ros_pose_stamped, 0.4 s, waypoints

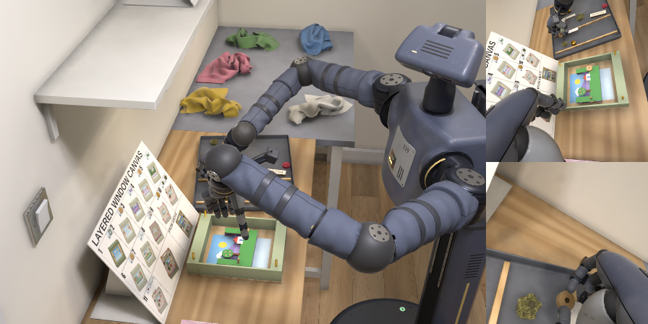R 584 -330 37, 0 0 -100, 86 -51 0, 9, tips 18 29 106, 18 63 108, 6 44 67, -10 41 59, -21 41 53. L 561 187 311, -17 20 -97, -19 95 23, 96, tips 15 12 123, 21 -106 124, 4 -106 125, -13 -107 122, -28 -104 102. Base. Camera 653 1139 1165, -9 -81 -59, -99 13 -2
right_pose: {position: {x: 0.5841, y: -0.3296, z: 0.0366}, orientation: {x: 0.870, y: 0.494, z: 0.000, w: 0.002}}
right_gripper: {position: 0.0091}
right_thumb: {thumb_x: 0.0179, thumb_y: 0.0294, thumb_z: 0.1060}
right_index: {index_x: 0.0182, index_y: 0.0626, index_z: 0.1081}
right_middle: {middle_x: 0.0065, middle_y: 0.0444, middle_z: 0.0669}
right_ring: {ring_x: -0.0096, ring_y: 0.0409, ring_z: 0.0592}
right_little: {little_x: -0.0212, little_y: 0.0409, little_z: 0.0533}
left_pose: {position: {x: 0.5613, y: 0.1869, z: 0.3114}, orientation: {x: 0.104, y: -0.986, z: -0.109, w: 0.074}}
left_gripper: {position: 0.0960}
left_thumb: {thumb_x: 0.0150, thumb_y: 0.0120, thumb_z: 0.1231}
left_index: {index_x: 0.0211, index_y: -0.1057, index_z: 0.1242}
left_middle: {middle_x: 0.0040, middle_y: -0.1062, middle_z: 0.1253}
left_ring: {ring_x: -0.0126, ring_y: -0.1069, ring_z: 0.1215}
left_little: {little_x: -0.0282, little_y: -0.1044, little_z: 0.1022}
base: {forward: 0.0000, left: 0.0000, turn_left: 0.000}

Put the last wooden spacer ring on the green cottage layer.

right_pose: {position: {x: 0.5760, y: -0.2554, z: 0.0612}, orientation: {x: 0.855, y: 0.518, z: -0.001, w: 0.000}}
right_gripper: {position: 0.0059}
right_thumb: {thumb_x: 0.0175, thumb_y: 0.0312, thumb_z: 0.1051}
right_index: {index_x: 0.0188, index_y: 0.0587, index_z: 0.1065}
right_middle: {middle_x: 0.0065, middle_y: 0.0444, middle_z: 0.0668}
right_ring: {ring_x: -0.0098, ring_y: 0.0405, ring_z: 0.0598}
right_little: {little_x: -0.0208, little_y: 0.0405, little_z: 0.0538}
left_pose: {position: {x: 0.5612, y: 0.1872, z: 0.3114}, orientation: {x: 0.105, y: -0.986, z: -0.110, w: 0.074}}
